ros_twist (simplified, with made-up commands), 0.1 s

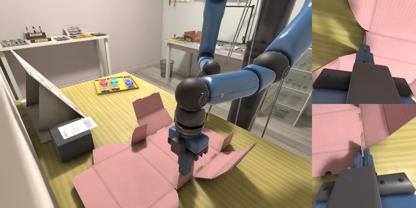R 437 -95 57, 73 -9 -68, -4 -100 9, 6. L 682 112 63, 6 9 -99, -5 -99 -9, 2. Base. Camera 972 285 467, -60 -61 -51, -72 70 2

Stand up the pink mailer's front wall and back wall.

right_twist: {linear: {x: 0.071, y: -0.002, z: 0.028}, angular: {x: 0.06, y: 1.15, z: 0.02}}
right_gripper: {position: 0.000}
left_twist: {linear: {x: -0.054, y: -0.003, z: 0.029}, angular: {x: -0.06, y: -0.85, z: -0.08}}
left_gripper: {position: 0.000}
cmd_vel: {linear: {x: 0.000, y: 0.000}, angular: {z: 0.00}}
